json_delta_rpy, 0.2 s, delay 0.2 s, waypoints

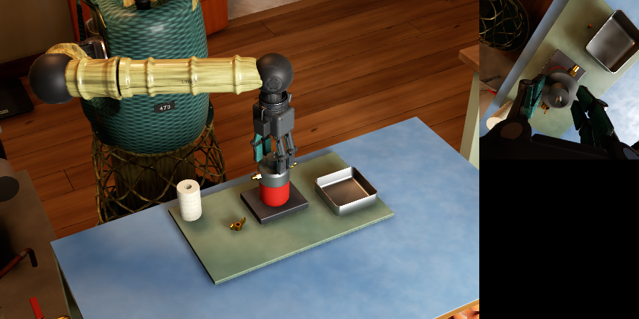R 716 146 1015, -1 1 -100, 88 48 -1, 58. Camera 2065 -344 2171, -74 22 -63, 31 95 -3

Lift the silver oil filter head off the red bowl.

{"arm": {"position": {"x": 0.1, "y": -0.2, "z": 0.1}, "rotation": {"roll": -0.1, "pitch": 0.0, "yaw": 0.0}, "grip": 0.00}}
